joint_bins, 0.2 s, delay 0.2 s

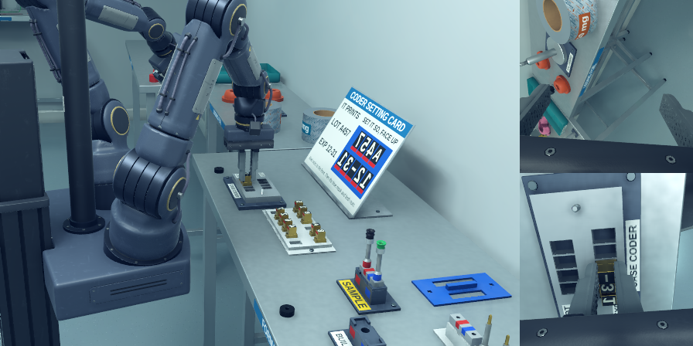R joints -41 32 -5 108 -17 53 -29, 361 0 50, 0 0 -100, -98 21 0, 15. L joints 40 -27 18 127 -33 29 100, 349 409 208, 58 41 -71, -74 -11 -66, 110. Torso joints 479. Base. Camera -262 -1289 602, 42 83 -36, 90 -44 4

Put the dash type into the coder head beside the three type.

129 130 128 129 127 125 128 19 128 128 128 128 128 128 128 255 128 128 128 128
